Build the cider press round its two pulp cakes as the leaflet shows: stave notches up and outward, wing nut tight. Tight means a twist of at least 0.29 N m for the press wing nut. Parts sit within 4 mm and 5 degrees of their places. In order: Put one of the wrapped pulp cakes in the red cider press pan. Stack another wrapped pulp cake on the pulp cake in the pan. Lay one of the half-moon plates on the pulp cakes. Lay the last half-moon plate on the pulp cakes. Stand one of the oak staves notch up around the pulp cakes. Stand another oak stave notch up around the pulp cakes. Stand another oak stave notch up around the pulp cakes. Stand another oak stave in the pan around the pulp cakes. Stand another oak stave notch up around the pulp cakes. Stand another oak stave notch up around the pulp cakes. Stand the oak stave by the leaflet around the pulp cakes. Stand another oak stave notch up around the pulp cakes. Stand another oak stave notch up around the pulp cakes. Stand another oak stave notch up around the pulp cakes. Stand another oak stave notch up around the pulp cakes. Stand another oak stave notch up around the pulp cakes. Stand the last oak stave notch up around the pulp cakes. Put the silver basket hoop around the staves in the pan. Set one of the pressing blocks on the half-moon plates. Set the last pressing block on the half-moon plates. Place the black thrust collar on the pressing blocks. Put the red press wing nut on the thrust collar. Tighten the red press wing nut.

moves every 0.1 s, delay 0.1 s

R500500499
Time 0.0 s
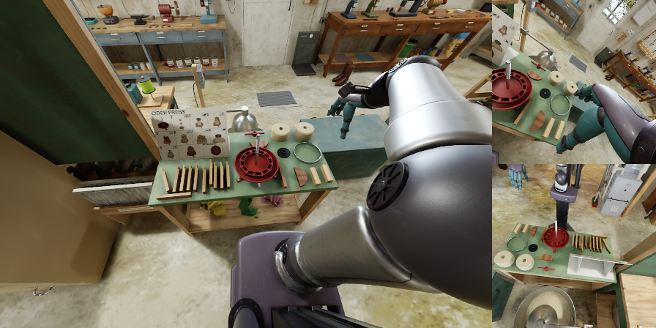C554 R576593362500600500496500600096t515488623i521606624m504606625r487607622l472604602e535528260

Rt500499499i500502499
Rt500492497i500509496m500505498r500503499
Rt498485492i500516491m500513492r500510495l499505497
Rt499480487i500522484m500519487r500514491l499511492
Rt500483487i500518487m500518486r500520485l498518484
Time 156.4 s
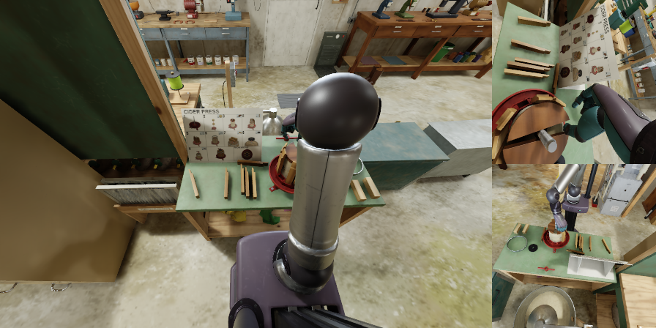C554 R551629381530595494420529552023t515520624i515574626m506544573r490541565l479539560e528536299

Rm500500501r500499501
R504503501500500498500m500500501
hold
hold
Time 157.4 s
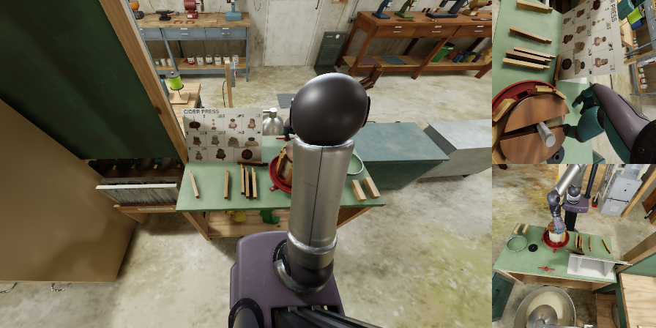C554 R553632382534594493421532552024t515520625i515574626m506544574r490540566l479539560e528537301

R502516499e497505510
R502510499e497504507
R503505498
R503501498
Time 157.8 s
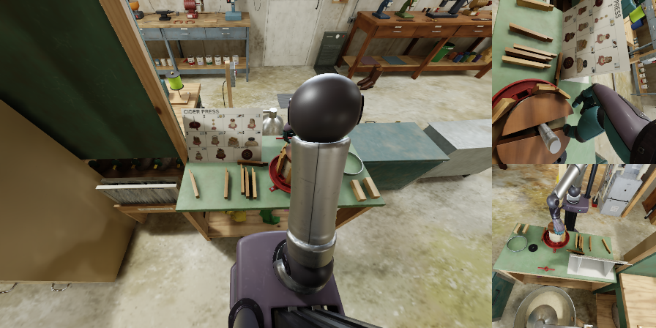C554 R554637382533594493421532552024t515520625i515574626m506544574r490540566l479539560e527539303

R504500498
R505499498
R505499498
R505499498
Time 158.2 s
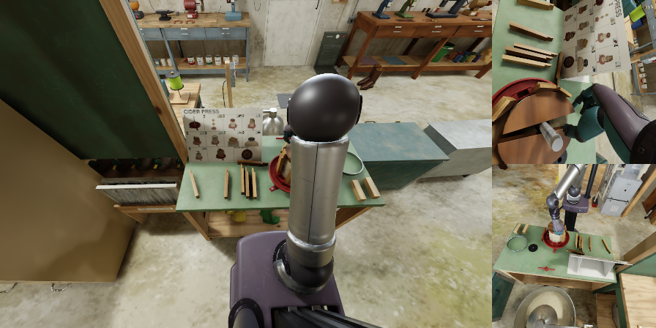C554 R555637382533594493421532552024t515520625i515574626m506544574r490540566l479539560e527539303

R504499498
R504500498
R504500498
R505500498
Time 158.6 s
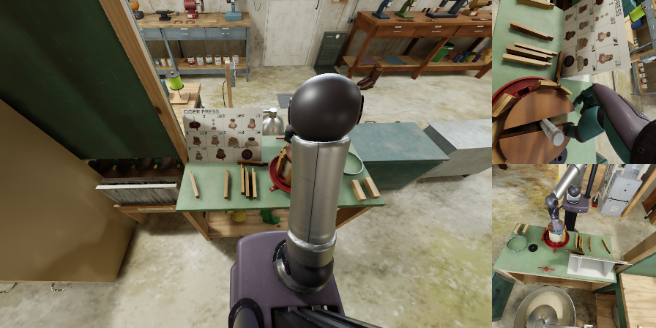C554 R556637381533594493421532552024t515520625i515574626m506544574r490540566l479539560e528539304

hold
R504499499
R502499499
hold
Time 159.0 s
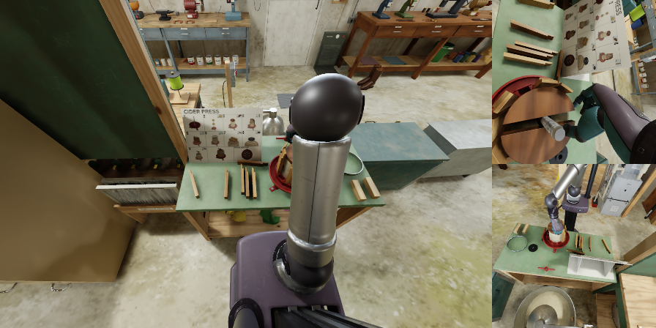C554 R557637381533594493421532552024t515520625i515574626m506544574r490540566l479539560e528539304

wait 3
R499499499
hold
R498495499
R499490499
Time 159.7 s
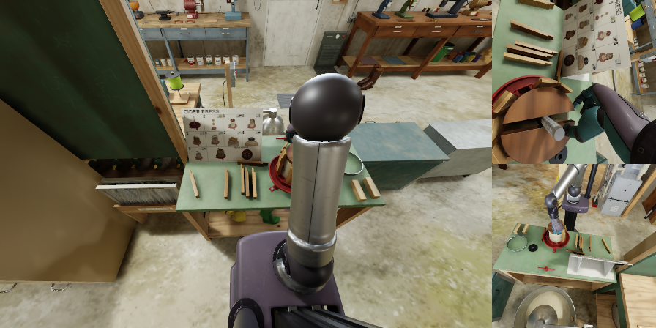C554 R557637381533594493421532552024t515520625i515574626m506544574r490540566l479539560e528539304

R500484499
R501481499
R501485499
hold
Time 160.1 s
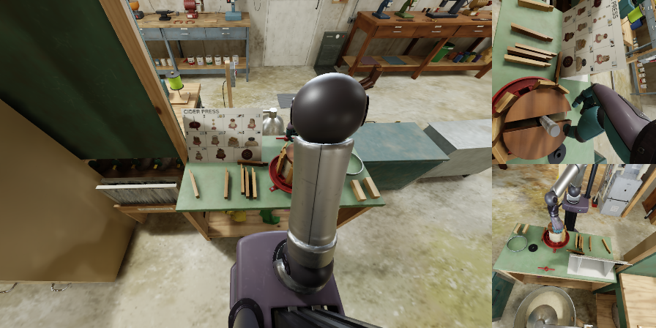C554 R557632381533594493421532552024t515520625i515574626m506544574r490540566l479539560e528537301

hold
hold
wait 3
R500495499
R499491499
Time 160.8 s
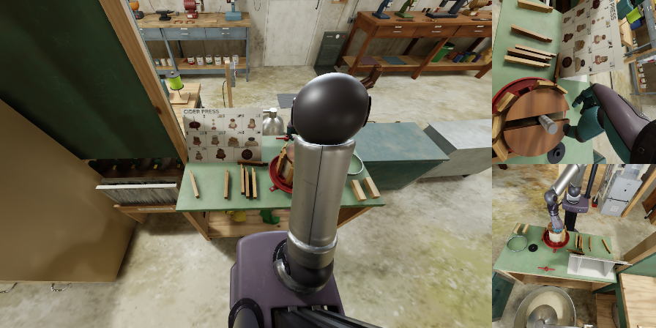C554 R557631381533594493421532552024t515520625i515574626m506544574r490540566l479539560e528537301

R497491498
R494496497501500499500
R493503497
R494508497
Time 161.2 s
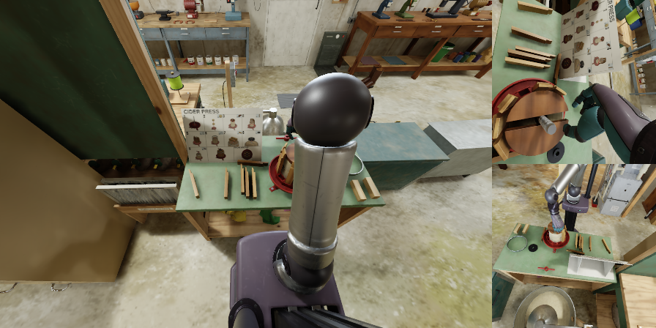C554 R555630381534594494421532553024t515520625i515574626m506544574r490540566l479539560e528537299

R496507498
hold
hold
hold
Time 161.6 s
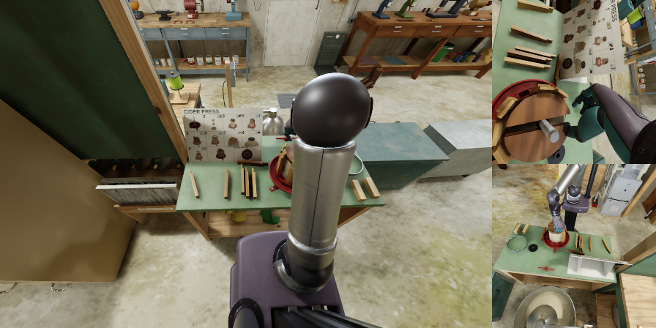C554 R554631381534594494421532553024t515520625i515574626m506544574r490540566l479539560e528537299

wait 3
R501506499
R501512499501500501500
R500516498
R501515499
R501510498
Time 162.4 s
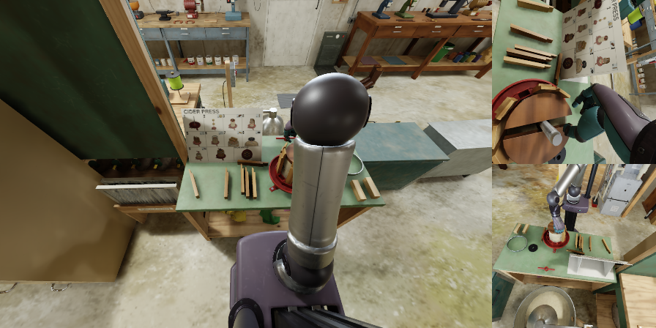C554 R554635381533594494421531553024t515520625i515574626m506544574r490540566l479539560e528537301

R503506498
R504502498
R505500498
R505499499
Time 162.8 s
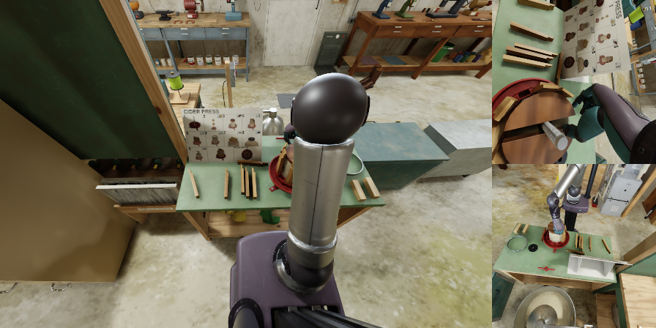C554 R555637380533594494421531553024t515520625i515574626m506544574r490540566l479539560e528538301

R505499499
R504499499
R504499498
hold
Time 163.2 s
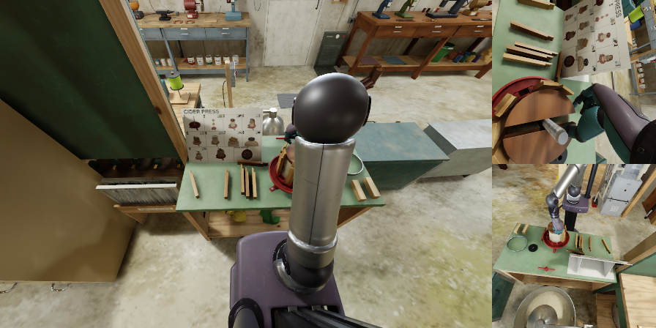C554 R556637380533594494421531553024t515520625i515574626m506544574r490540566l479539560e529538302

hold
hold
R501500499
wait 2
R499499499
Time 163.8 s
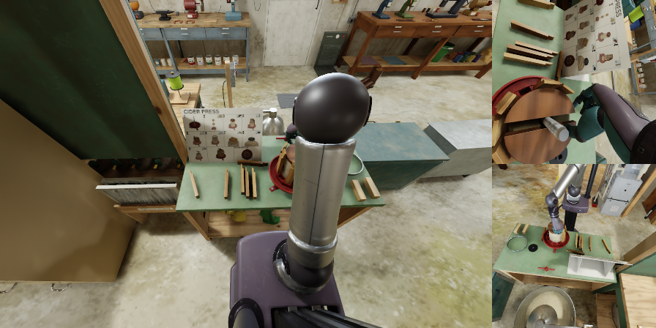C554 R556637380533594494421531553024t515520625i515574626m506544574r490540566l479539560e529538302

R498498499
R498494499
R499490499
R500484500
R501482499
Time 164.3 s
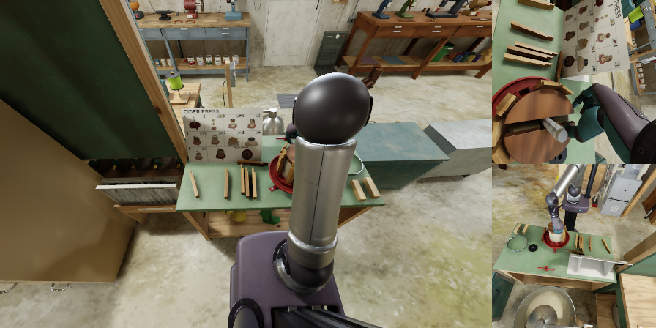C554 R556635380533594495421531553024t515520625i515574626m506544574r490540566l479539560e529537300

R501485499
hold
hold
hold
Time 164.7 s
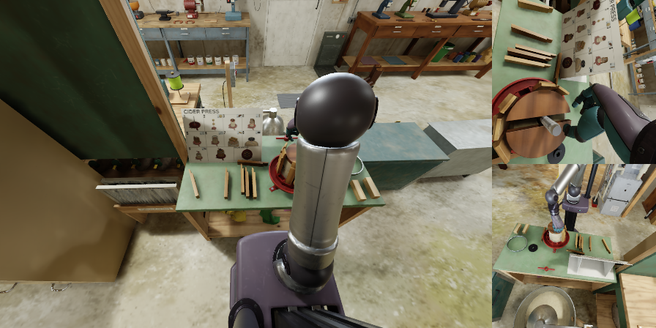C554 R556631380533594495421531553024t515520625i515574626m506544574r490540566l479539560e529536299

hold
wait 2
R500494499
R502489500
R508488501501499505500e503501503
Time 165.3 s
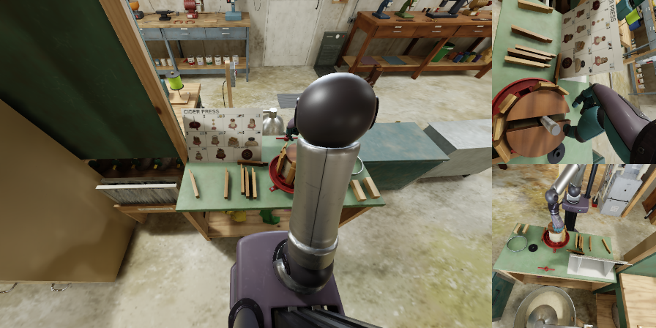C554 R556630380533594494421531553024t515520625i515574626m506544574r490540566l479539560e529536299

R514493503502499510500
R519500504502500515500
R520505505503500519500t500494500i500505500
R519508504503500521500t500482500i500517500
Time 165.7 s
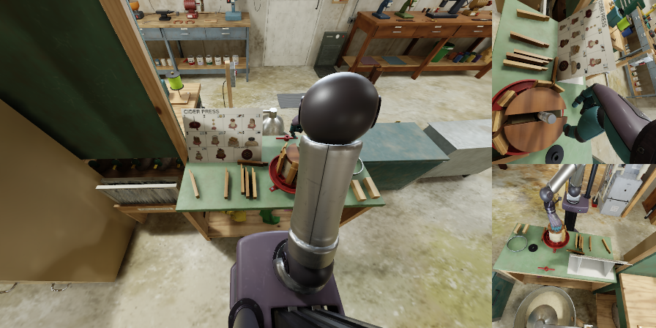C554 R560629382521598496418520553025t515519625i515575626m506544574r490540566l479539560e533538303

R519510503504500521500
R517511503503500516500
R516510503503500510500
R510507502
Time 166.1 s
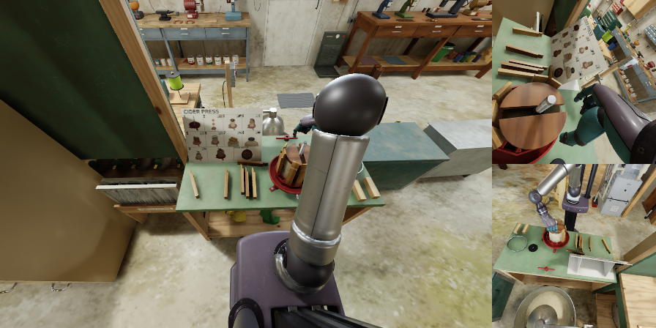C554 R565632383502600499415502553050t515502625i515591626m506544574r490540566l479539560e541542309

hold
hold
R500500499
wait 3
R500506499
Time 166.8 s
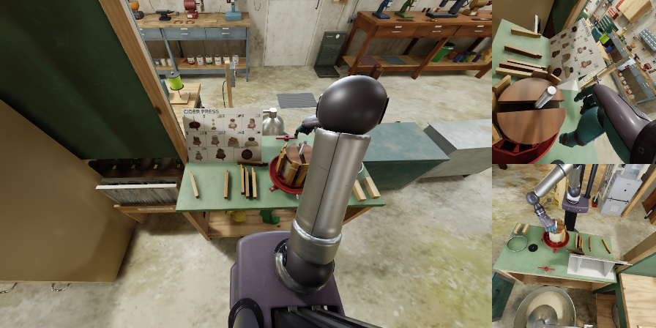C554 R566634384500600500415500553051t515501625i515591626m506544574r490540566l479539560e542542310

R500512499499500500500
R500516499
R500515499
R499510498
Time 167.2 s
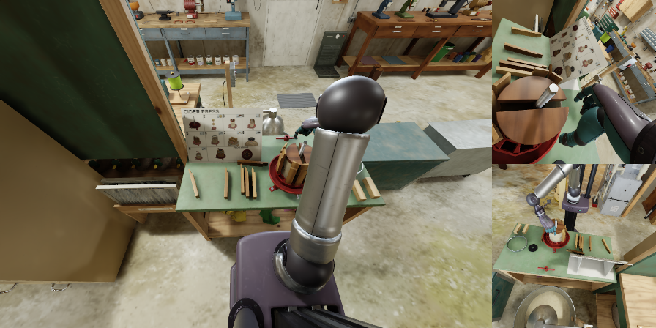C554 R566636384500600500415501553051t515502625i515591626m506544574r490540566l479539560e543543312

R499505497
R498501496
R498500496
R498499496
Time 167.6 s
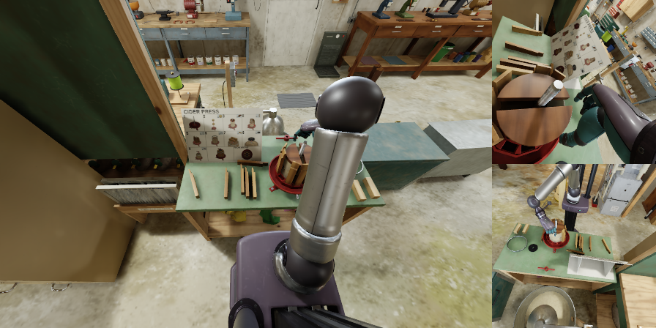C554 R565639383500600499415501553051t515502625i515591626m506544574r490540566l479539560e543544312

R498499496
hold
hold
hold
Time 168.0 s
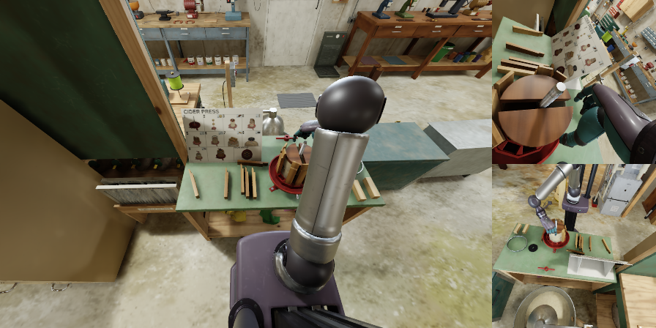C554 R565639382500600499415501553051t515501625i515591626m506544574r490540566l479539560e543543312

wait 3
R501499500
hold
R501495501
R501490500
R501484500
